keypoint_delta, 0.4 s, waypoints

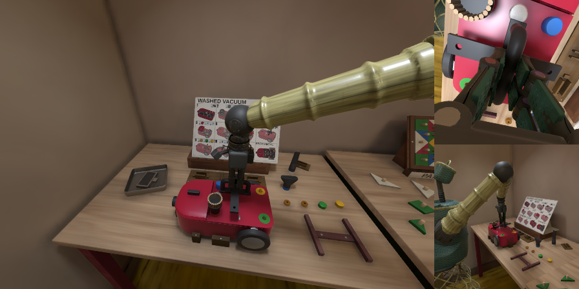R 66 396 399, 1 100 1, 12 -1 99, 16. Base. Camera 624, 0 52 85, 100 0 0

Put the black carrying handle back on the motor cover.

R500508499501501506500501495 B500500500
